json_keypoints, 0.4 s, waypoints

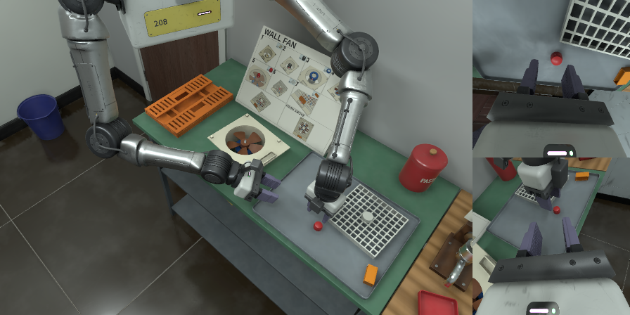R 498 87 145, 54 75 -37, 81 -58 0, 38. L 576 206 78, -1 2 -100, 93 36 0, 43. Base. Camera 953 -228 958, -58 26 -77, 40 92 0
{"right": {"points": [432.7, -3.2, 190.2, 473.9, 104.2, 145.2, 521.2, 70.3, 145.3]}, "left": {"points": [577.5, 203.7, 197.6, 605.8, 217.1, 77.5, 547.0, 194.6, 77.7]}, "base": [0.0, 0.0, 0.000]}

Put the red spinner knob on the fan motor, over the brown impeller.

{"right": {"points": [433.3, -3.2, 188.9, 473.7, 104.6, 144.3, 521.3, 71.1, 144.4]}, "left": {"points": [591.1, 202.4, 180.7, 620.3, 215.2, 60.8, 562.5, 190.2, 60.6]}, "base": [-0.5, -0.3, 0.000]}
